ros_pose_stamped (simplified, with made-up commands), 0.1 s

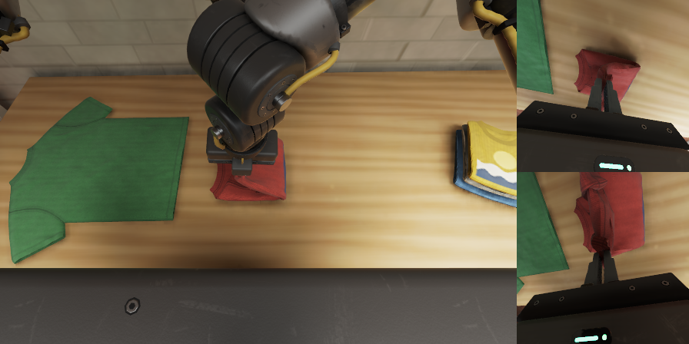R 375 36 156, 24 9 -97, 2 -100 -9, 6. L 516 38 156, -10 2 -99, 2 -100 -2, 6. Base. Head 0 60. Camera 117 0 577, 50 0 -87, 0 -100 0
right_pose: {position: {x: 0.3746, y: 0.0357, z: 0.1560}, orientation: {x: -0.992, y: -0.005, z: -0.121, w: 0.047}}
right_gripper: {position: 0.0063}
left_pose: {position: {x: 0.5164, y: 0.0376, z: 0.1561}, orientation: {x: -0.999, y: -0.012, z: 0.052, w: 0.008}}
left_gripper: {position: 0.0065}
base: {forward: 0.0000, left: 0.0000, turn_left: 0.000}
head: {pan: 0.000, tilt: 1.052}

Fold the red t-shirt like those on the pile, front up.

right_pose: {position: {x: 0.3738, y: 0.0583, z: 0.1338}, orientation: {x: -0.991, y: -0.003, z: -0.121, w: 0.064}}
right_gripper: {position: 0.0059}
left_pose: {position: {x: 0.5166, y: 0.0615, z: 0.1339}, orientation: {x: -0.998, y: -0.013, z: 0.052, w: 0.017}}
left_gripper: {position: 0.0059}
base: {forward: 0.0000, left: 0.0000, turn_left: 0.001}
head: {pan: -0.003, tilt: 1.051}
